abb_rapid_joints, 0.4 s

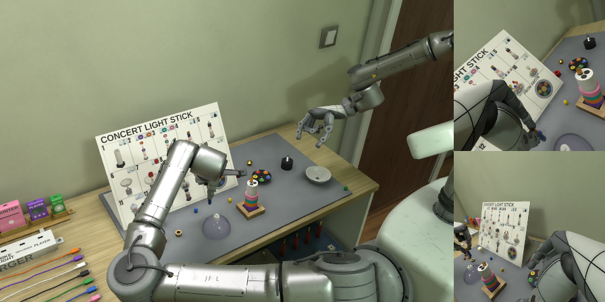R joints 126 70 -146 103 -149 -26 -47, 590 -218 215, -19 68 -71, 96 27 0, 33, tips 13 17 134, 17 85 135, 7 47 80, -11 43 71. L joints 58 58 -44 105 -116 68 -152, 628 148 149, 4 -2 -100, -88 47 -5, 0, tips 17 -38 134, 18 -59 135, 7 -48 68, -11 -46 60. Torso joints 642. Base. Camera -137 686 986, 64 -50 -59, -60 -80 3
T_ROB_R: MoveAbsJ [126.1,70.1,-145.7,103.5,-149.3,-26.4,-47.4], vmax, fine, tool0;
T_ROB_R: g_MoveTo 33.2;
T_ROB_R: Set_thumb [13.0,16.5,134.1];
T_ROB_R: Set_index [16.6,84.8,135.4];
T_ROB_R: Set_middle [6.9,47.1,80.2];
T_ROB_R: Set_ring [-10.7,43.4,71.1];
T_ROB_L: MoveAbsJ [58.5,57.5,-44.2,105.0,-116.1,68.5,-152.4], vmax, fine, tool0;
T_ROB_L: g_MoveTo 0.0;
T_ROB_L: Set_thumb [16.5,-38.1,133.7];
T_ROB_L: Set_index [17.5,-59.1,135.2];
T_ROB_L: Set_middle [7.2,-48.3,68.2];
T_ROB_L: Set_ring [-11.3,-46.3,60.0];
Set_torso [642.1];
Set_base [0.0,0.0,0.0];

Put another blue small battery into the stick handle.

T_ROB_R: MoveAbsJ [126.0,70.1,-145.6,103.5,-149.3,-26.4,-47.5], vmax, fine, tool0;
T_ROB_R: g_MoveTo 32.9;
T_ROB_R: Set_thumb [13.0,16.1,134.1];
T_ROB_R: Set_index [16.7,84.9,135.4];
T_ROB_R: Set_middle [6.9,47.1,80.3];
T_ROB_R: Set_ring [-10.7,43.4,71.2];
T_ROB_L: MoveAbsJ [67.1,49.0,-46.1,103.9,-113.8,73.2,-152.5], vmax, fine, tool0;
T_ROB_L: g_MoveTo 0.2;
T_ROB_L: Set_thumb [17.3,-51.9,129.3];
T_ROB_L: Set_index [19.4,-46.9,130.3];
T_ROB_L: Set_middle [7.2,-48.5,67.4];
T_ROB_L: Set_ring [-11.3,-46.3,59.7];
